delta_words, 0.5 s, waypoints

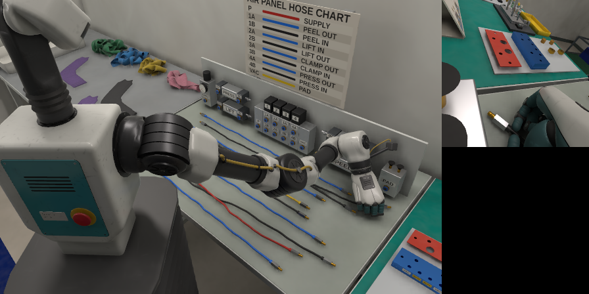R 409 859 707, 21 98 1, 4 0 -100, 2, tips 17 29 105, 20 48 106, 6 44 74, -10 40 65, -21 39 59. Base. Camera 854, -5 63 78, 100 7 0

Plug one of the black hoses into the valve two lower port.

R left 2 up 6 near 4 tipnear 1 close 2t504527487i505479482m500500494r500500494l501500496 B500500500
